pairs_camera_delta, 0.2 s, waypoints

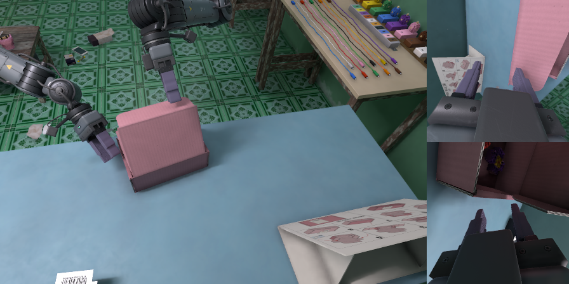R -295 36 783, 54 83 13, 63 -30 -72, 48. L -101 -115 694, 26 93 25, -22 -20 96, 60. Base. Camera 748, 6 -61 -79

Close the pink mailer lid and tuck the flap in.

R: position x=+1 y=+0 z=+1 grip=-8 | L: position x=-57 y=+25 z=-12 rotation rx=+4.7 ry=-10.4 rz=+0.8 | base forward=+0 left=+0 turn_left=+0.0
